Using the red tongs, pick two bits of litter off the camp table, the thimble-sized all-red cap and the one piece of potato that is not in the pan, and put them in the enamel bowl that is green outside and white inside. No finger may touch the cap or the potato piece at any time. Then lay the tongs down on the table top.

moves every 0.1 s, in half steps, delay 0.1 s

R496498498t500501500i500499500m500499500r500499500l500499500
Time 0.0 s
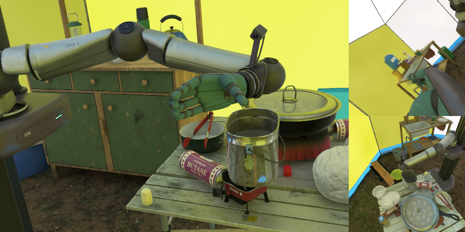C521 R511554408484502401402491516096t515488623i521606624m504606625r487607622l472604602e470539492

R494500508502496505500t500512501i500488501m500488500r500488500l500491505
R494502521503492511500t500511501i500487501l500492504e493478532
R492504541507484522500t500515501i500486501m500488500r500489500e487464561
R491506558510478530500t500513500i500488500m500488500r500489500l501490504e480460584
R488508568510474537500t500513500i500488500m500488500r500488500l500487502
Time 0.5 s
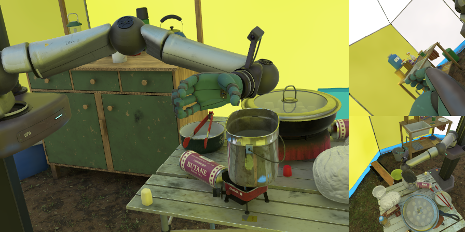C521 R511554414490503401402481509071t515504625i521589626m504592625r488592622l473593608e468534500

R489510575509472539500t500512500i500490500m500488500r500488500l500487501
R489510578511472539500t500505500i500496500m500495500r500490500l500494500
R490514580511472539500t500503500i500496500m500495500r500495500l500498499
R490516585511472539500t500498500i500499500m500499500r500497500e454472589
R491518588511472539500t500510499i500493499m500496499e452476585
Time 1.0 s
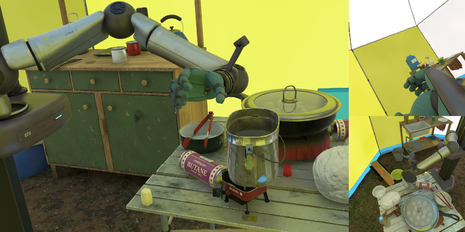C521 R510557430508511401411455488050t515514624i521579626m504580625r488579622l473580609e459527520

R492520590511472539500t500501500i500499500m500499500e448474579
R494522591511472539500t501516498i500491499m500495499e447474572
R496524595511472539500t500498500i500502500m500499500e446474567
R496526599511472539500t500497500e447476560
R499530603511472539500e445476555
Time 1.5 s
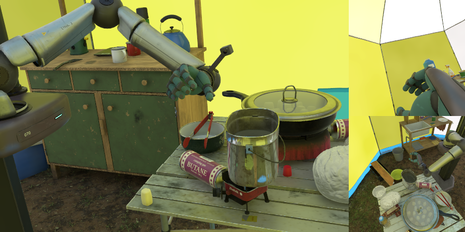C521 R509563449523523405432434467041t515520624i521575625m504577625r488578622l473580609e448521535

R499532607511472539500e446476549
R502536611511472539500e448480545
R503538616511472539500e450482540
R506540620511472539500e454486537
R507544623511472539500
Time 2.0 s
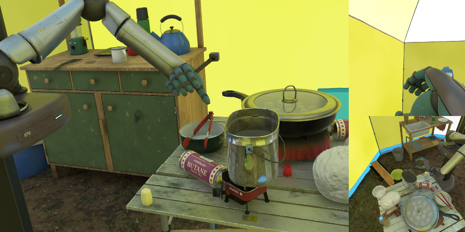C521 R510571472533538413461422451045t515516624i521577625m504577625r488578622l473580609e437517544

R508544625511472539500
R508546625511472539500
R509546624511472539500e469494520
R509546624511472539500e473496518
R509544624511470539500e476498517
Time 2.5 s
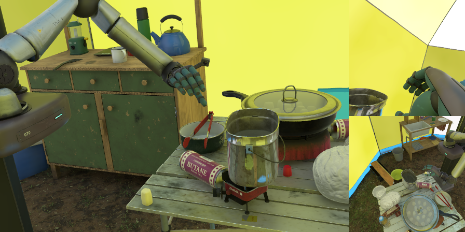C521 R512581498536554424494420441045t515516624i521577625m504577625r488578622l473580609e430514549

R510544624511470539500e480498512
R510544622511470539500e487498509
R510544617511472539500e493500505
R509542610513472540500e496500503
R510540604513472540500
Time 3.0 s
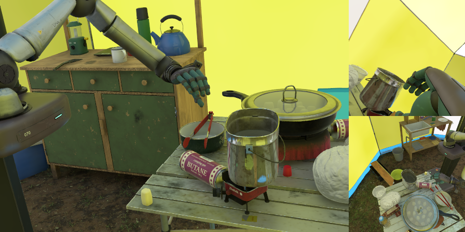C521 R515591524533569435529428437046t515516624i521577625m504577625r488578622l473580609e428514550

R508536598513470540500
R509532592511470539500
R507530582511470539500
R507530573511472539500
R507528566511472539500e512492486
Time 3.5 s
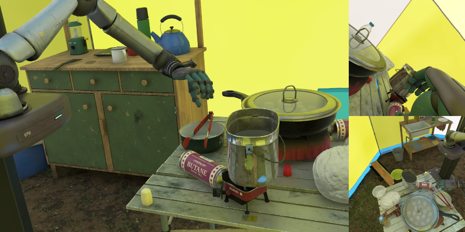C521 R516599543523582447560445442046t515516624i521577625m504577625r488578622l473580609e429513548

R507524562511472539500
R507522553513472540500
R507520544513472540500
R506520537513470540500
R505520534512470538500
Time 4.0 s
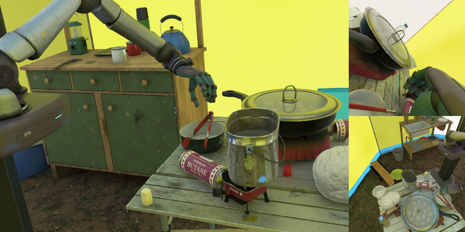C521 R517604554507590457583470452046t515516624i521577625m504577625r488578622l473580609e434510544

R503526533512470538500
R505534534512472538500
R503546529511476535500
R502558521509482527500e534536490
R500554513505488516500
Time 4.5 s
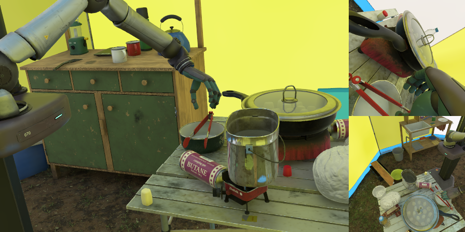C521 R518612561491593463595496468046t515516624i521577625m504577625r488578622l473580609e441512538

R499534506503494508500
hold
hold
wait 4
R496496498
hold
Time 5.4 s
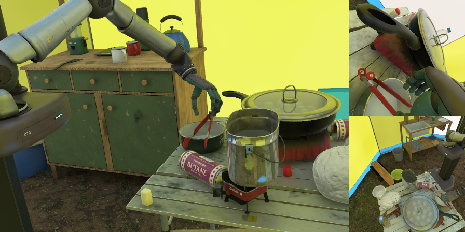C521 R518617562489593464595500470046t515516624i521577625m504577625r488578622l473580609e442515538

hold
hold
R496512498t500501500r500499500l500499500
R496526498t500506500i500498500m500499500
R496538498t500500501i500501500m500501500
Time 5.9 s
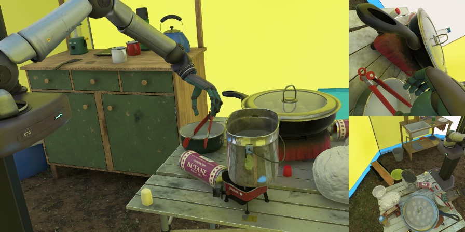C521 R518618561489593464595500470044t515518624i521577625m504577625r488578622l473580609e443516538

R498542499t500504500i500498500m500499500r500499500
R498538499t500498500i500500501
R498534499500498500500
R498520499
R496510498i500500499
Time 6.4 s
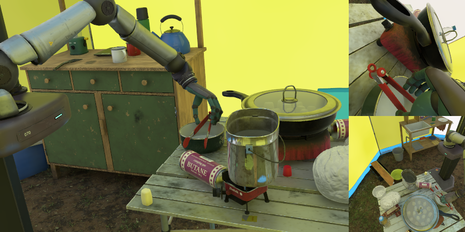C521 R518626561489593464596500471043t515518624i521576626m504576625r488577622l473579609e444521540

Ri500500499
Rt500505500i500494499m500496500r500495500l500493500
R498498499i500495500
Rm500496500r500495500
Rt500504500i500496500m500496500r500494500l500494500
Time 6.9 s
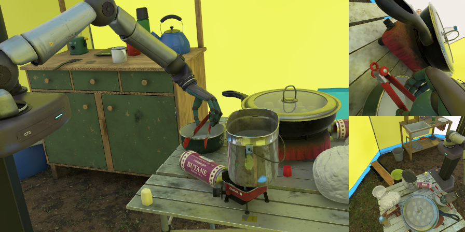C521 R518627561489593464596500471035t515522624i521571625m504573625r488573622l473573609e444521540

Rt500504500i500496500m500496500r500497500
Rt500499500i500496500m500501500r500500499l500495500
Rt500502500i500501500m500501500r500498499l500498500
Rt500506499i500499500m500499500
Rt501509499r500499500
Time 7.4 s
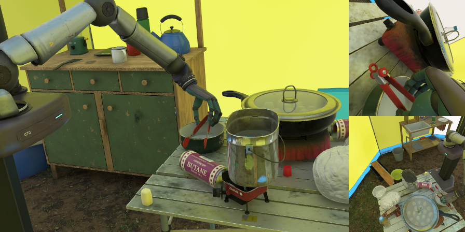C521 R517627561489593464596500471034t515522625i521570625m504572625r487571621l472568609e444521540

Ri500497500
Ri500496499m500497499r500499500l500499500
Rt500506499i500495499
hold
Rr500499500
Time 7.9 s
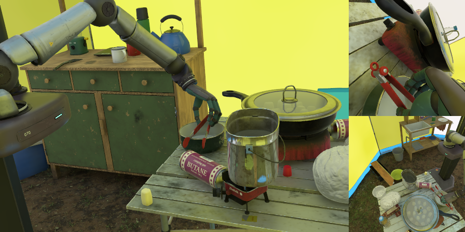C521 R517627561489593464596500471030t515524625i521568625m504570625r487570621l472567609e444521540

Rm500498500r500499500
R497488496505500498500
R496470491516500495500e488456487
R493448483527500491500
R490428472538500488500
R487418464543500486500
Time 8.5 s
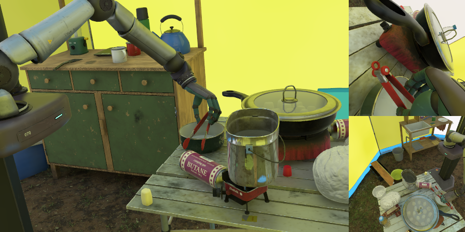C521 R517622560492596472596500471030t515524625i521568625m504570625r487569621l472567609e442511536

R484414456546500485500
R480418447548500486500e452392440
R477422439548500486500
R476432434548500486500
R477444434548500486500t500507498i500496499m500497499l500498500
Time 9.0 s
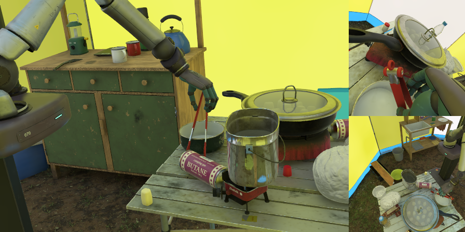C521 R515606552502600505596500471030t515524625i521568625m504570625r487569621l472567609e432489523

R476454438548500486500
R475456440547502488500e418488564
R475450447542502488500e421502574
R480446452537502490500e443502550
R489452461528500490500e469498520
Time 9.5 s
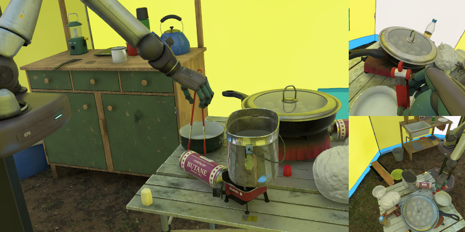C521 R511597541510593536596501470028t514526624i521568625m504570625r487569621l472565609e417484532

R493468474
hold
R497494496503500499500
Rt501505499m500497499
hold
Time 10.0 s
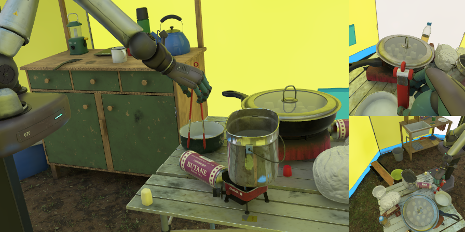C521 R510591537514589545596500471028t514526624i521568625m504570625r487569621l472565609e416484532

R497496496
R487482482498494499500
R475466460496488498500
R459448432495484497500
R446442412495482497500
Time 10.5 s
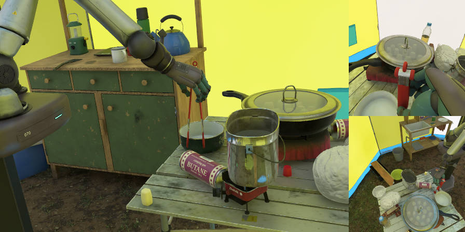C521 R508589534512589544597499474027t515526624i521568625m504569625r487569621l472565609e414480527

R435444399495484497500
R427450393496484500500
R424458389496486500500
R422462388497488501500
R421470387498490499500
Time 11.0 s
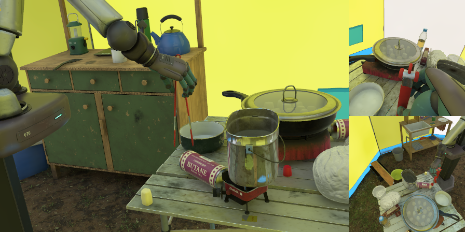C521 R495578513509590542599497485027t515526624i521568625m504569625r487569621l472565609e405468510

R419474387498492499500e454470427
R420484385498492499500t502505499i499496499e462478438
R420494385497492501500e475486451
R421508386e499494466
R423520391498496499500e531504484
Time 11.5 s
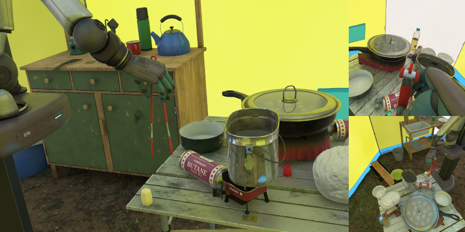C521 R479575489507591541599497491027t516525624i521568625m504568625r487569621l472565609e399464497

R438536414
R458550442
R480542469
R491526487
hold
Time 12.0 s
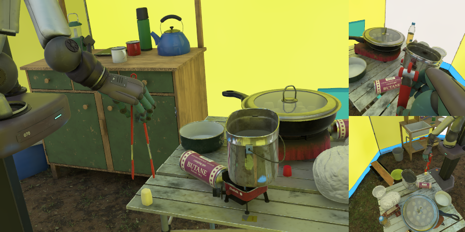C521 R470582475507591540600496492027t516525624i521568625m504568625r487569621l472565609e412468498

R496502498t500505500
R496500498
hold
R500506496
R504526488
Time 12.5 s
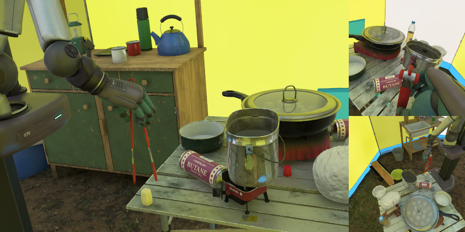C521 R470583475507591540600496492028t515525625i521568625m504568625r487569621l472565609e413468499

R505544482
R505556487
R500558491t500506499
R499554497
R496542498
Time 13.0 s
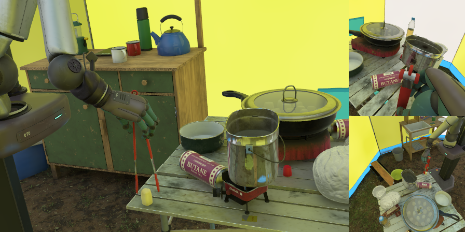C521 R471593473507591540600496492028t515525625i521568625m504568625r487569621l472565609e430477499

R496526498
Re518514505
hold
hold
hold
